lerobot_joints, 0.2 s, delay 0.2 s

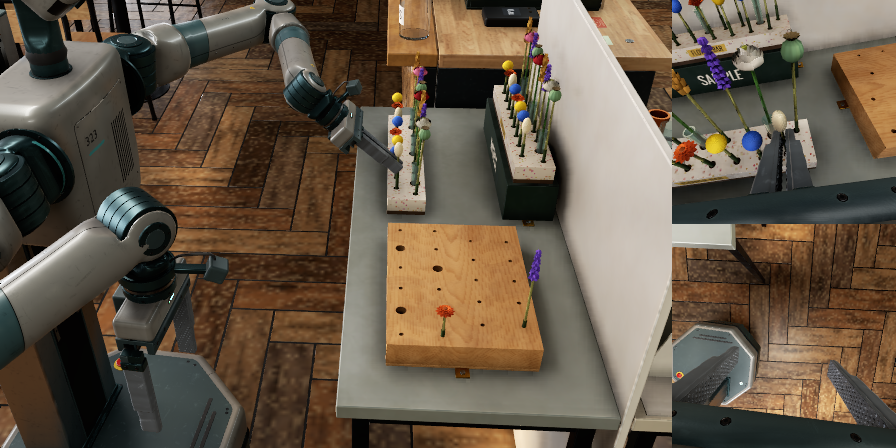R joints 103 83 -82 133 -74 104 -127, 378 -423 187, 0 0 -100, 0 -100 0, 128. L joints 83 65 -94 136 32 -77 84, 609 329 95, 74 8 -66, 9 -100 -1, 6. Torso joints 582. Base. Camera 715 -1048 926, -14 80 -58, 99 16 -1
{"right_j1.pos": 103.5, "right_j2.pos": 82.8, "right_j3.pos": -82.2, "right_j4.pos": 133.1, "right_j5.pos": -74.0, "right_j6.pos": 104.1, "right_j7.pos": -127.5, "right_grip.pos": 100, "left_j1.pos": 82.5, "left_j2.pos": 65.3, "left_j3.pos": -93.6, "left_j4.pos": 135.9, "left_j5.pos": 31.8, "left_j6.pos": -77.3, "left_j7.pos": 84.2, "left_grip.pos": 5, "t1.pos": 582.5, "forward.pos": 0.0, "left.pos": 0.0, "turn_left.pos": 0.0}

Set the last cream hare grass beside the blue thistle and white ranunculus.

{"right_j1.pos": 103.4, "right_j2.pos": 82.9, "right_j3.pos": -82.3, "right_j4.pos": 133.2, "right_j5.pos": -74.1, "right_j6.pos": 103.9, "right_j7.pos": -127.5, "right_grip.pos": 100, "left_j1.pos": 79.3, "left_j2.pos": 64.7, "left_j3.pos": -95.0, "left_j4.pos": 135.0, "left_j5.pos": 27.4, "left_j6.pos": -76.0, "left_j7.pos": 85.9, "left_grip.pos": 6, "t1.pos": 583.5, "forward.pos": 0.0, "left.pos": -0.1, "turn_left.pos": 0.0}
